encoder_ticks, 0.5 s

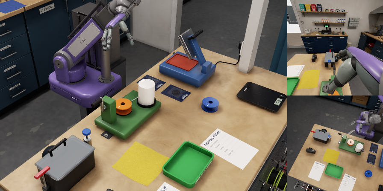R joints -99 137 65 -61 -111 95, 154 448 398, 29 55 -78, 93 -36 9, 93, tips 15 -10 122, 21 103 119, 4 105 123, -13 105 119, -28 102 98. Torso joints 535. Camera 1122 1267 1096, -65 -46 -60, -59 81 1
919,3612,65,1358,785,3127,93,15,-10,122,21,103,119,4,105,123,-13,105,119,-28,102,98,535

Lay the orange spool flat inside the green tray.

918,3609,63,1359,786,3131,93,15,-10,122,21,103,119,4,105,123,-13,105,119,-28,101,98,484
